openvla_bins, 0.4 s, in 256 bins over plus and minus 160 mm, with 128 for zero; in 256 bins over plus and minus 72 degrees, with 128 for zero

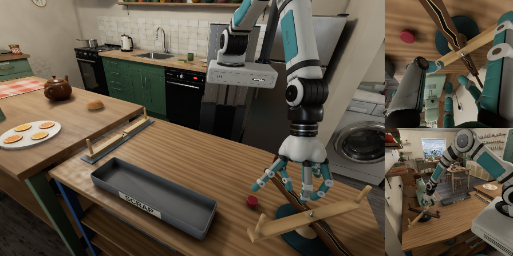R 278 165 462, 2 99 14, 32 12 -94, 43, tips 0 -30 146, 113 -37 129, 17 24 147, -17 24 146, -111 -36 131. Camera 510, 4 -85 -52

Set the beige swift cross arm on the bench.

131 137 131 126 130 128 71 128 128 128 128 128 128 128 128 128 128 128 128 128 128 128
